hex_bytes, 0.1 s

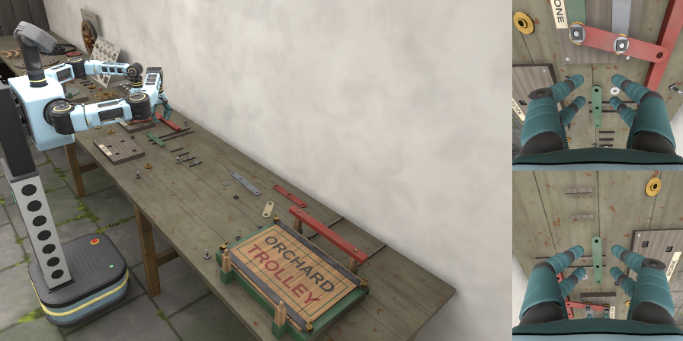R -449 803 1753, 3 100 -3, -79 0 -62, 36, tips 18 -26 131, 19 26 131, -19 27 131, -19 -27 131. L -602 851 1951, 2 100 -3, 79 0 62, 37, tips 19 27 131, 19 -26 131, -19 -26 132, -19 27 132. Base. Camera 1797, 2 53 85, 100 -3 0

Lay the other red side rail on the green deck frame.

800800800800800800AD0800800800800800800800800800800800800800800800800800800AA58008008008008008008008008008008008008008C4800
